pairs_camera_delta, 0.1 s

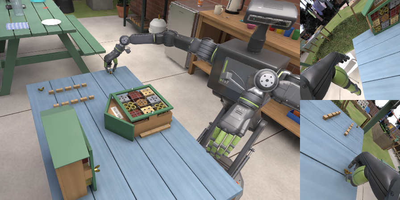R -265 -200 1479, -9 80 60, -89 21 -41, 11, tips 15 28 124, 15 66 125, 7 44 75, -10 40 66, -21 39 60. L 226 131 698, -8 80 60, 72 -37 59, 96, tips 15 12 123, 21 -106 124, 4 -106 125, -13 -107 122, -28 -104 102. Base. Camera 771, 8 -80 -60

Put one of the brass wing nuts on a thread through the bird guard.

R: position x=-2 y=+4 z=+4 grip=+1 thumb thumb_x=+0 thumb_y=+0 thumb_z=+0 index index_x=+0 index_y=+0 index_z=-1 middle middle_x=+0 middle_y=+0 middle_z=+0 ring ring_x=+0 ring_y=+0 ring_z=+0 little little_x=+0 little_y=+0 little_z=+0 | L: position x=+0 y=+0 z=+0 | base forward=+0 left=+0 turn_left=+0.0
